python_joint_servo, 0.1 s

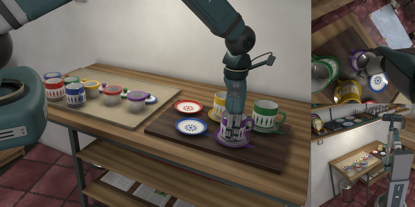R joints 6 53 78 48 129, 678 -48 99, 43 42 -80, -56 -56 -60, 84, tips 12 31 127, 24 127 113, 5 131 119. Torso joints 734. Base. Camera 162 -597 484, 37 82 -44, 91 -41 0
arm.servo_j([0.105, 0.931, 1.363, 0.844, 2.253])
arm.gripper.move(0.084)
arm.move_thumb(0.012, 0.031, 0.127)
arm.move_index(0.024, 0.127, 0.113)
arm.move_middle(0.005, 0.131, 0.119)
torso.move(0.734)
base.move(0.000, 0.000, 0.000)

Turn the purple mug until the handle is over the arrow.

arm.servo_j([0.100, 0.936, 1.356, 0.846, 2.424])
arm.gripper.move(0.069)
arm.move_thumb(0.013, 0.051, 0.122)
arm.move_index(0.023, 0.122, 0.116)
arm.move_middle(0.005, 0.121, 0.124)
